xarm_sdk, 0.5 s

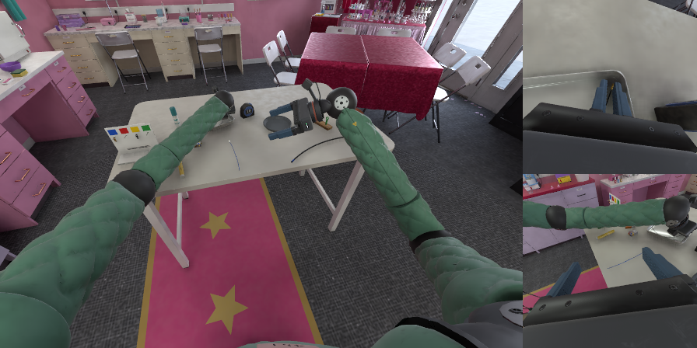R 718 -146 203, 24 89 -38, 97 -21 10, 110. L 1139 30 20, 72 10 -68, 13 -99 0, 12. Camera 145 -16 568, 69 -11 -71, -16 -99 0
right.set_servo_cartesian([718.1, -146.1, 203.5, 165.2, -66.6, 91.2])
right.set_gripper_position(850)
left.set_servo_cartesian([1138.7, 30.4, 19.5, 179.9, -46.8, 7.7])
left.set_gripper_position(92)

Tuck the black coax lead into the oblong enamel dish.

right.set_servo_cartesian([718.2, -146.4, 203.4, 165.2, -66.6, 91.2])
left.set_servo_cartesian([1134.8, 30.1, 38.9, 179.9, -46.8, 7.7])
